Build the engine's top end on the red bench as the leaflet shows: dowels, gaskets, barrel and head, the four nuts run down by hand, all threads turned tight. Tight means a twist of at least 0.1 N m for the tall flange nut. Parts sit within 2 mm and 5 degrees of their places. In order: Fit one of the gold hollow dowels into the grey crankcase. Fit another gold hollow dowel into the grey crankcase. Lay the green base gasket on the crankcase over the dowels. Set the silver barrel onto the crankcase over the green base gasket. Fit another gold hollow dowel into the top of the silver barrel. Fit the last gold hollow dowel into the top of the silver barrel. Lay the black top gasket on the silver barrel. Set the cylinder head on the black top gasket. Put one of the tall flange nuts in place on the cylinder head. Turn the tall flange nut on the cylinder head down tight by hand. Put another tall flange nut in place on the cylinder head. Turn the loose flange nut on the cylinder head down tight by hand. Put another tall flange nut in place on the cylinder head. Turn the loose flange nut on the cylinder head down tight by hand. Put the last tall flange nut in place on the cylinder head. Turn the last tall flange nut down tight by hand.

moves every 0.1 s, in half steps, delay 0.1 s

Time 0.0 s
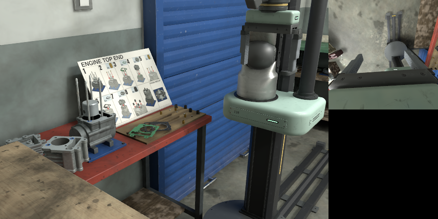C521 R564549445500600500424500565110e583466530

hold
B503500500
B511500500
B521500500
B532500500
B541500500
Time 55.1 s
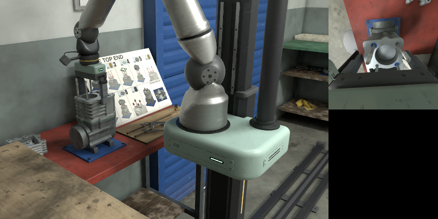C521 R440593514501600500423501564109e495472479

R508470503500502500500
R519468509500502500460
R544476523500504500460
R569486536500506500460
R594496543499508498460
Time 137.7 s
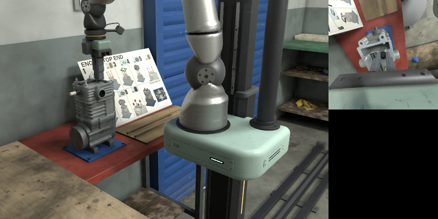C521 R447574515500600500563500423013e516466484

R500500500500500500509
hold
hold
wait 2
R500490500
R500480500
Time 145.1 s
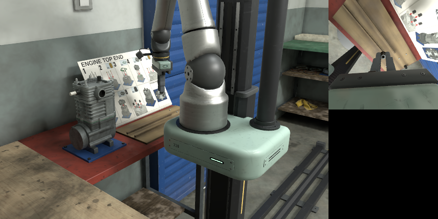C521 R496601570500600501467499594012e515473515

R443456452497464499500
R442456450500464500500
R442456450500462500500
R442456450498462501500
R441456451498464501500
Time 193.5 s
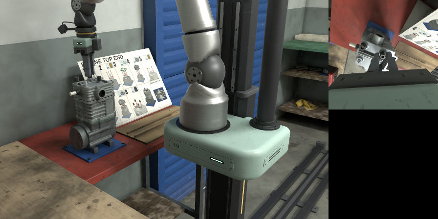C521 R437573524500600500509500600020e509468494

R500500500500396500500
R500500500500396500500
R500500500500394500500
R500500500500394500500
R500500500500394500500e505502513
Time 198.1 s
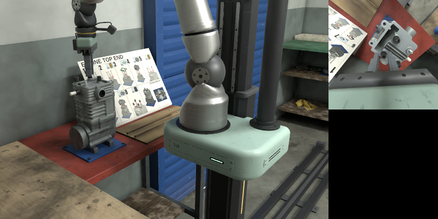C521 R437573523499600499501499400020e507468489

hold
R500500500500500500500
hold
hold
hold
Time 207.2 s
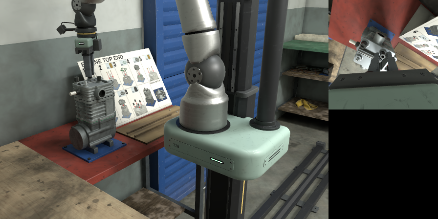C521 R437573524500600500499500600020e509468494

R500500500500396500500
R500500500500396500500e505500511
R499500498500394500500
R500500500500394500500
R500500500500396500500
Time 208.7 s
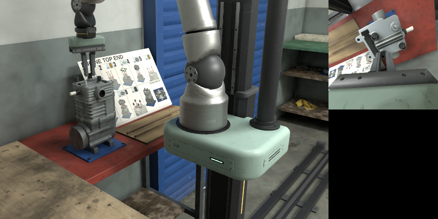C521 R437573523500600499413500450012e510468498

R501500502500508500500
R501500502502544499500
R500500500502584499500e500500500
R500500500500602500500
R500500500500606500500
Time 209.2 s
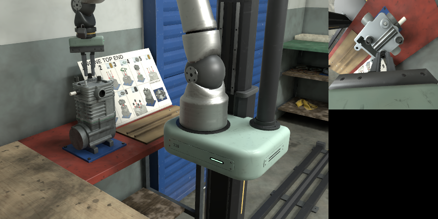C521 R437573523500600500400500491012e510468498

R500500500500606500500
R500500500500606500500
R500500500500604500500
R500500500500604500500
R500500500500606500500
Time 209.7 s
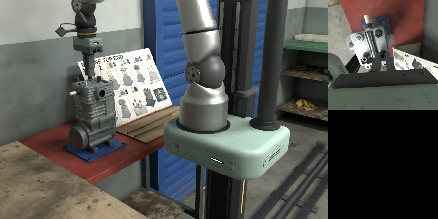C521 R437573523500600500439500579012e510468495

R498500501499606498500
R498500501499606498500
R499500503500604500500
R499500503502604499500e500500500
R499500503502606499500
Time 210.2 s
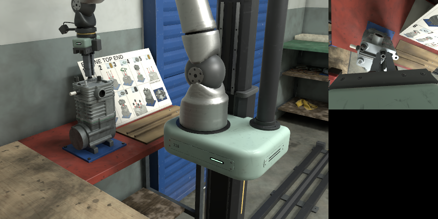C521 R437573523500600499534500594012e508468493

R499500503500606500500
R499500503501606502500
R499500503502606499500
R499500503502604499500
R500500504500604500500
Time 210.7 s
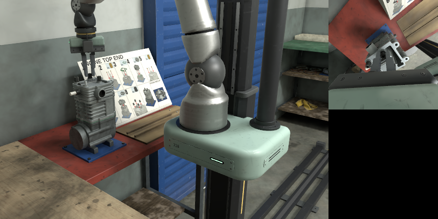C521 R437573523501600499598500521012e508468492

R500500504500606500500
R502500504502606499500
R502500504502606499500
R502500504502606499500e500500500
R502500504502604499500
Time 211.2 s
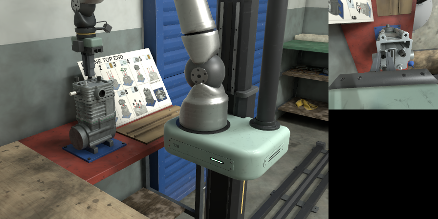C521 R437573523500600499570500428012e507468490

R502500504502604499500
R502500504502598499500
R502500504500562500500
hold
hold
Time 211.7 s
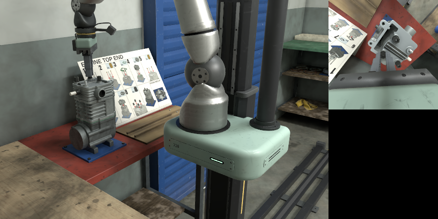C521 R437573523500600500500500400012e507468489

hold
R503500501502500499510
R503500501502500499508
hold
hold
R500502500500476500500
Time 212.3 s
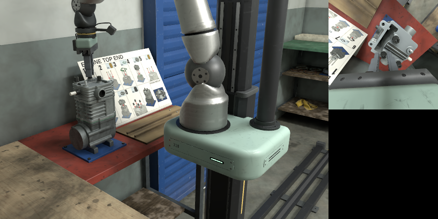C521 R437573523500600500499500400020e507468489

R500500500500432500500
R500500500499404498500
R500500500500396500500
R498500501500394500500
R500500500500394500500
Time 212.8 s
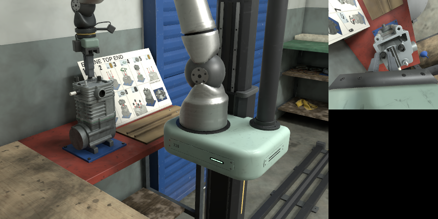C521 R437574523500600500559500419020e507468490

R500500500500396500500e505500513
R500500500500396500500
R501500502500394500500
R499500498500394500500
R500500500500394500500
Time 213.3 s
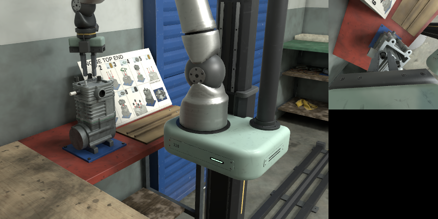C521 R437574524500600500600500507020e508468492

R501500502499396498500
R500500500499396498500
R500500500500394500500
R500500500500394500500
R500500500500396500500
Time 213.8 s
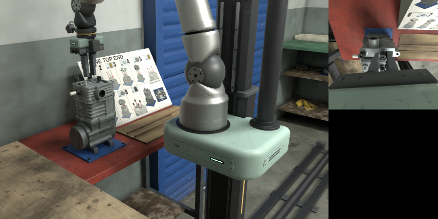C521 R437574523500600500547500588020e508468493

R500500500500394500500
R500500500500394500500e505502513
R500500500500396500500
R501500502500396500500
R499500498500394500500
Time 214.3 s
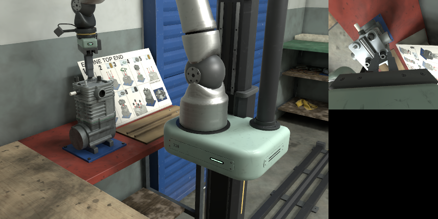C521 R437574524500600500451500587020e509468495

R500500500500394500500
R500500500500396500500
R500500500500396500500
R500500500500394500500
R500500500500394500500e505500513
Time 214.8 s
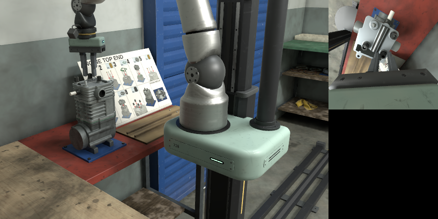C521 R437574523500600500400500505020e510468497

R500500500500420500500
R500500500500462500500
hold
R500500500
R501500502498502501480
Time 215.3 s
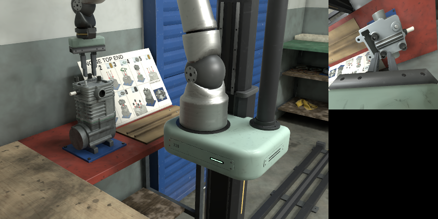C521 R437574523500600500414500449020e511468499

R500500500
R500500500500500500500
hold
R502500499500524500500
R502500499499566498500
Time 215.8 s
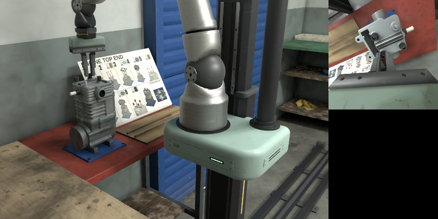C521 R437574523500600500414500450012e511468499

R502500499499594498500
R500500500500602500500
R500500500502602499500
R500500500499602498500
R500500500500604500500
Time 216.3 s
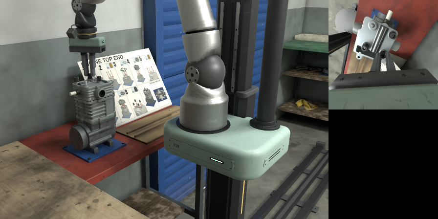C521 R437574523500600500404500529012e510468496

R500500500500604500500
R500500500500602500500
R498500501500602500500e498500501
R498500501500602500500
R498500501500602500500
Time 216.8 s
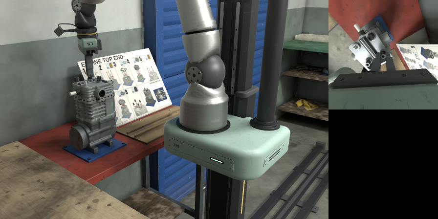C521 R437574523500600500471500596012e509468495

R499500503500604500500
R499500503500604500500
R499500503500602500500
R499500503500602500500
R499500503500604500500
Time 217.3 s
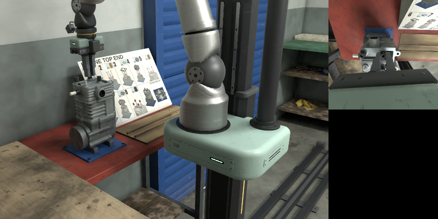C521 R437574523500600500563500577012e508468493

R499500503500604500500
R500500504500602500500
R500500504500602500500e501502502
R500500504500604500500
R502500504500604500500
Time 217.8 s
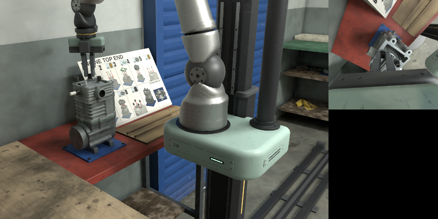C521 R437574523500600500600500490012e508468492

R502500504502602499500
R502500504502602499500
R502500504502602499500
R502500504500604500500
R502500504500580500500
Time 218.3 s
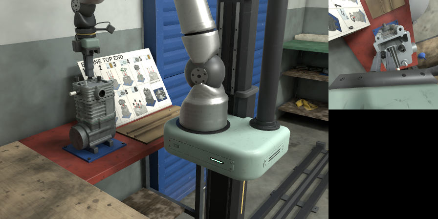C521 R437574523500600500547500412012e507468490

R503500503502538499500
hold
hold
R501500502499502498510
hold
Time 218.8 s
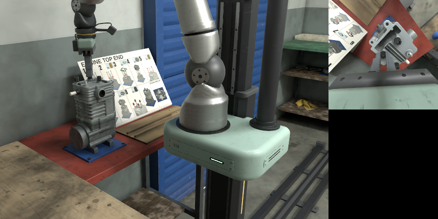C521 R437574523500600500513500401012e507468489

hold
hold
hold
hold
R500492500
R503482501
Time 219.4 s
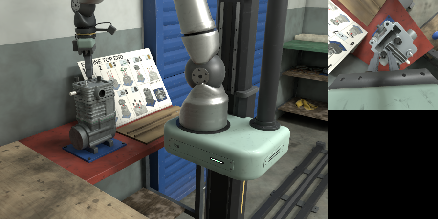C521 R437574523500600500512499401022e506468489

R505474502500498500500
R506472504500494500500
R503482503
hold
Re495500487
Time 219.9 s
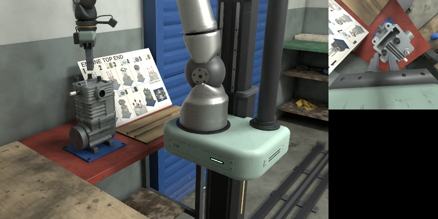C521 R438568524500600500515500401022e510467488

hold
Re494500485
Re493500483
Re493500483
Re493500483
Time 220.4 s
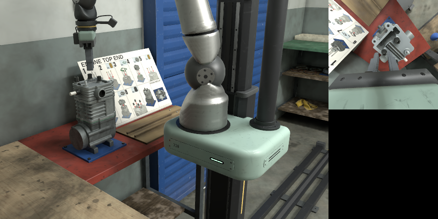C521 R438568524500600500515500401022e508467485

Re493502483
Re490502482
Re490502480
R501500502500500500506e490502480
R512504508500492500500e498500490
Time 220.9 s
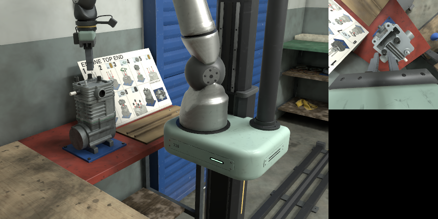C521 R438568524500600500515500401023e505468480

R530510520500482500500e510496502
R545518529500472500500
R550526536500466500500
R553532539500464500500
R556532540500464500500
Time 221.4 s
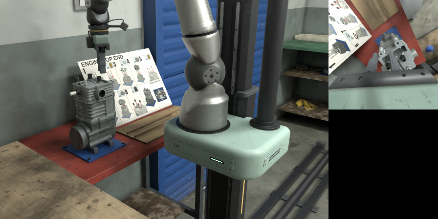C521 R448573531500600499537499407028e507467481

R557532537502464499500
R555532538502464499500
R555532538500464500500
R555532538500462500500
R555532538500462500500
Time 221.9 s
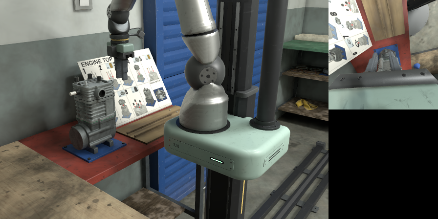C521 R464582541500600500567500425028e508467485

R555532538500464500500
R555532538500464500500
R555532538500464500500
R556532540502462499500
R555532538502462499500
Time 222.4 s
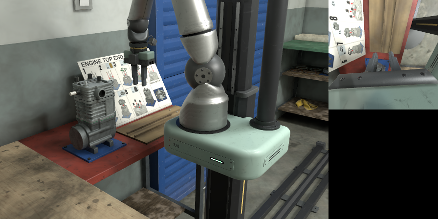C521 R479591552500600500588500453028e505469491

R555532538500464500500
R553532539500464500500
R555532538500462500500
R555530538500462500500
R555530538500464500500
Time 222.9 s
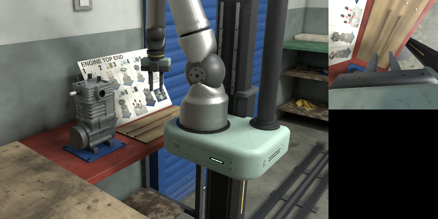C521 R495600562500600500599500487028e502472503

R555532538502464499500
R555532538500462500500
R555532538500462500500
R555532538500464500500
R555532538502464499500
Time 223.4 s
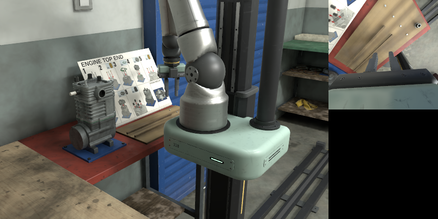C521 R510609572500600500598500522028e504476518

R555532538502464499500
R555532538500462500500
R555532538500462500500
R555532538500464500500
R555530538500464500500
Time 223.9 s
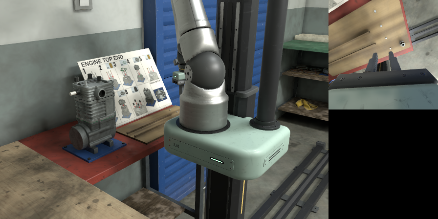C521 R525618583500600500584500554028e512483533

R555530538500464500500
R546528533500468500500
R534522525502476499500
R521512515502486499500
hold
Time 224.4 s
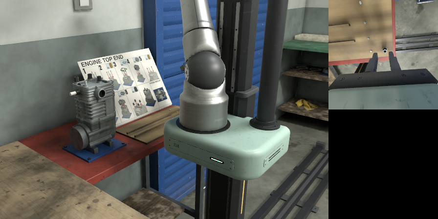C521 R538625591500600500565500576028e523490544

hold
hold
R500508500
R500518500
R500528500500502500500
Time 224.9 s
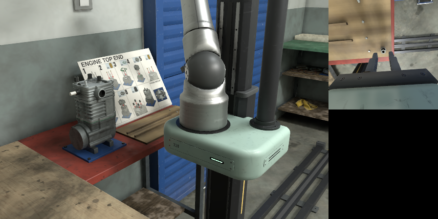C521 R538626591500600500564500576028e523491545

R500536500
R500532500e497522519
R500522500e492516512
Re496506506
R500502500
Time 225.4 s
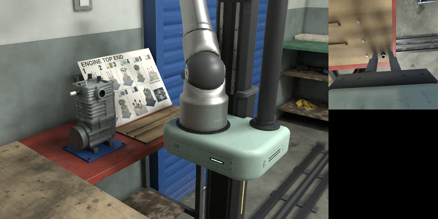C521 R538634591500600500565500576028e523496550

hold
R500500500500502500471
R500500500
hold
hold
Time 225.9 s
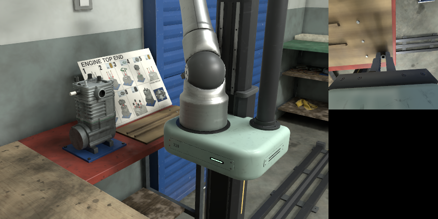C521 R538634591500600500566500575012e523496550

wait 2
R500492500
R500484500
R498474496500496500500
R492466490500492500500
R478460474500484500500
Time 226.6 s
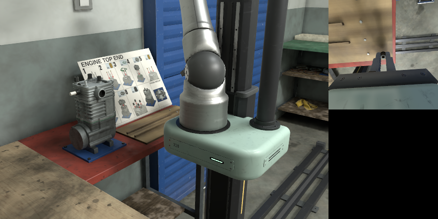C521 R538629591500600500564500577012e523494548

R466460460500474500500
R458460451500468500500
R453460446498464501500
R451460445498462501500
R451462445500462500500
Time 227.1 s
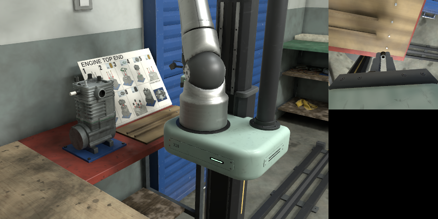C521 R527618579500600500540500591012e520483535

R453462444500464500500
R453460444498464501500
R453460444498462501500
R453460444500462500500
R453460444500464500500
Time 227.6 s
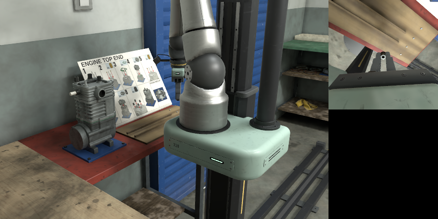C521 R514607563500600500505500600012e518473517

R451460445500464500500
R452460447500462500500
R453462444498462501500
R453462444498464501500
R453460444500464500500
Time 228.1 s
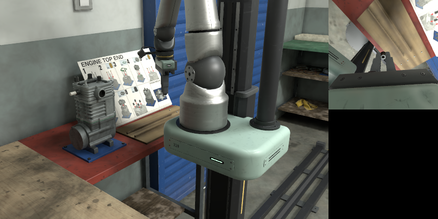C521 R500596548500600500470500595012e522467498

R453460444500464500500
R451460445498462501500
R451460445498462501500
R453460444498464501500
R453460444500464500500
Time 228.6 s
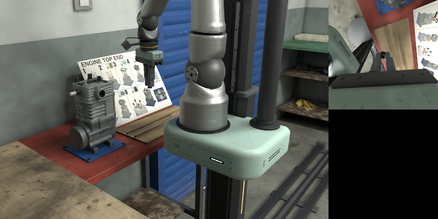C521 R487585533500600500438500579012e529464483

R451460445500462500500
R451462445498462501500
R452462447498464501500
R452462447500464500500
R449466450500462500500
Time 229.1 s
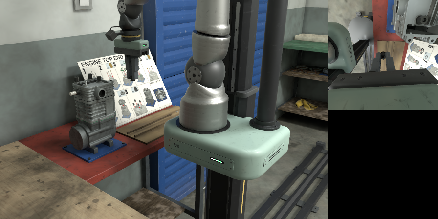C521 R473574517500600500415500552012e535464476

R441474457498462501500
R433480465498464501500
R427488472500464500500
R424494480500464500500
R420498484500462500500
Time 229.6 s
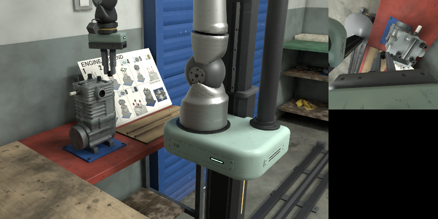C521 R455568507500600500402500519012e530464479

R420500486500464500500
R436500488498472501500
R456500493498480501500
R477500497501490502500
hold
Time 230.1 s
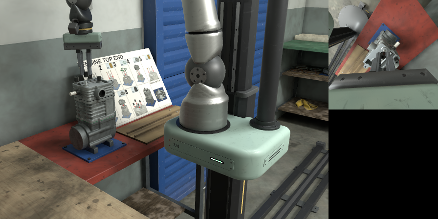C521 R438568505501600499400500492012e515466485

hold
hold
R500502500
R500504500
R501506502
R501508502
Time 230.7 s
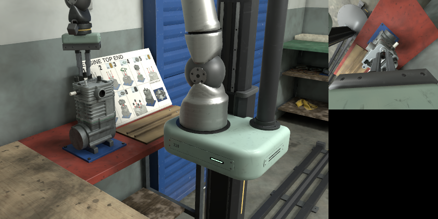C521 R438568504500600500400500492012e515466486

R500512500
R500514500
R500514500
R502512499
R500510500
